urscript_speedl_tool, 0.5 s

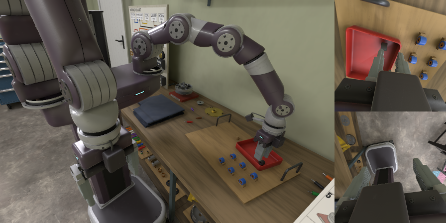R -116 319 236, 0 100 0, -72 0 -70, 94. L 375 486 482, 0 100 0, -90 0 -44, 28. Base. Camera 555, 0 51 86, 100 -1 0

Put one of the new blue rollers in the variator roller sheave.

speedl(in_tool([-0.001, 0.002, 0.000, 0.00, 0.00, 0.00]), a=5) # right
rq_move(0) # right
speedl(in_tool([-0.033, 0.115, 0.011, 0.00, 0.00, 0.00]), a=5) # left
rq_move(180) # left
set_base([0.000, 0.000, 0.000])
